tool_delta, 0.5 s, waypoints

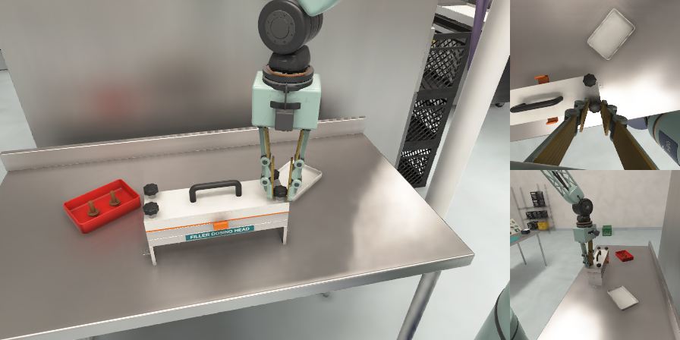R 60 494 646, 0 100 0, 99 0 -11, 30. Base. Camera 1505, 1 57 82, 100 -1 0

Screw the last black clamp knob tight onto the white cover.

R500500500500500592470 B500500500
